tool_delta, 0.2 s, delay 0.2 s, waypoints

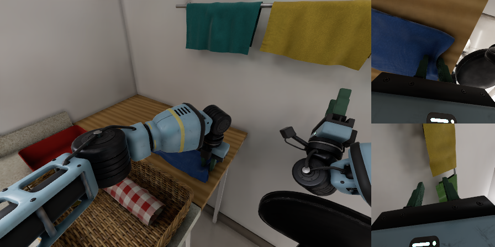R 386 188 375, 44 -61 65, -35 -79 -50, 45. L 83 480 415, -3 100 2, 82 4 -57, 23. Base. Head 10 35. Camera 1393, 0 57 82, 100 0 0

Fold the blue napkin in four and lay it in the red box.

R501500501501500501500 L500493502500500501491 B500500500 E500499
